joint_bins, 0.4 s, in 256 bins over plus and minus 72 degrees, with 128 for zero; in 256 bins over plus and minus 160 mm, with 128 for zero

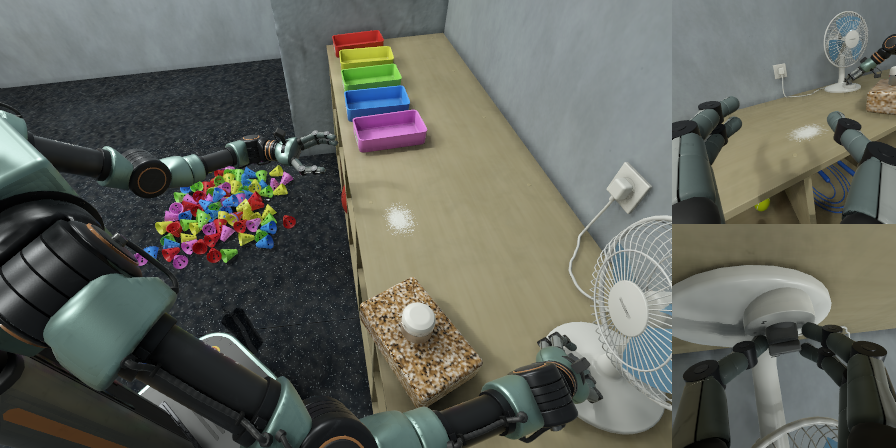R joints 11 53 52 74 -29 -105, 558 -725 54, 73 -23 -64, 42 90 15, 31, tips 0 -24 144, 12 26 145, -12 23 146. L joints 36 -3 39 99 -69 -30, 667 -16 153, 35 -93 10, -90 -37 -22, 89, tips 0 54 146, 12 -52 147, -12 -52 147. Torso joints 605. Camera 111 -573 759, 47 46 -75, 64 -76 -7

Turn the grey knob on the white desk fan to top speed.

126 123 143 60 122 209 51 128 130 129 128 127 128 128 126 128 128 128 128 128 128 128 181 128 128 128 128 128 128 128 128 128 128
